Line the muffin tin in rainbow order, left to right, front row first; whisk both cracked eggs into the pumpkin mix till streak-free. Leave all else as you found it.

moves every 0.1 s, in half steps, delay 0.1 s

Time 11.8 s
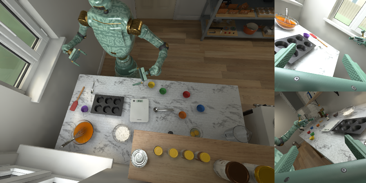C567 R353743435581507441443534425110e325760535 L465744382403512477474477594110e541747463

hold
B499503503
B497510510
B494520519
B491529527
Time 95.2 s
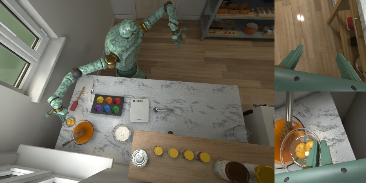C567 R325764299489586450403501522006e349732395 L582756476543587476452500412078e556719562

hold
hold
hold
hold
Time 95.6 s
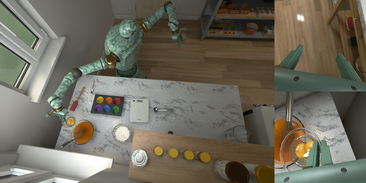C567 R325764299489586450403501522006e349732395 L582756476543587476452500412078e556719562

hold
hold
hold
hold
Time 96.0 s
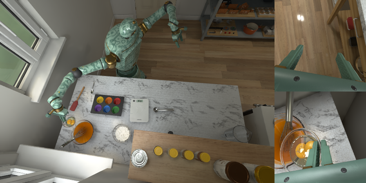C567 R325764299489586450403501522006e349732395 L582756476543587476452500412078e556719562

hold
hold
hold
hold
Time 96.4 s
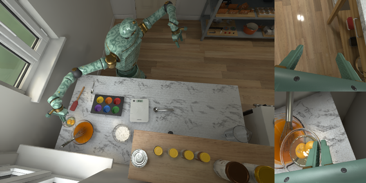C567 R325764299489586450403501522006e349732395 L582756476543587476452500412078e556719562

R500494498505496507500
R501490496510494517500
R503488492513492524500
R503486490516490528500
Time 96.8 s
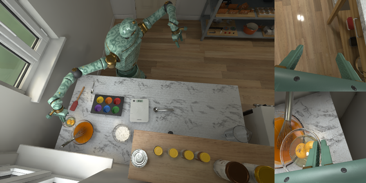C567 R325762298482587454402489518006e352729392 L582756476543587476452500412078e556719562

R502486488516490530500
R504486487516490530500
R506488487514490528500e521488475
R509490489514490528500
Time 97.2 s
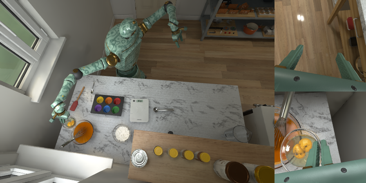C567 R326760295466586463406466508006e357724386 L582756476543587476452500412078e556719562

R509492489512490527500
R511492489512492527500
R511490489511492525500
R513490490509492523500
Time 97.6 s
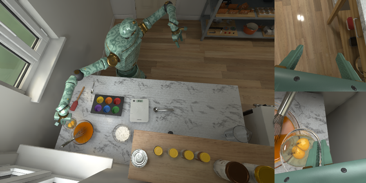C567 R328759293451581468414448499006e361722382 L582756476543587476452500412078e556719562

R511490490507492521500
R511490492507492521500
R511490492509494521500
R513490492509494521500
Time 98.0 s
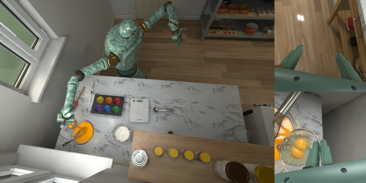C567 R331757291441575469424436491006e364720380 L582756476543587476452500412078e556719562

R513492492507494521500
R513494492505494520500
R511494492505494520500e507500491
R513494494507494519500
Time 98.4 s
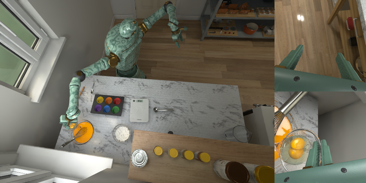C567 R333756289432566470435426485006e366718378 L582756476543587476452500412078e556719562

R513494494507494519500
R513494494505494520500
R513494494504494518500e517482494
R515496494504494518500e521480491
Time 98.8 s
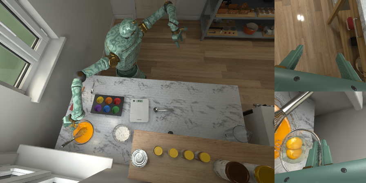C567 R336755287424558469446418479006e369717376 L582756476543587476452500412078e556719562

R515496494505494520500e523482491
R515498494505494522500e525482491
R516498496505494522500
R518498496505494520500e523486491
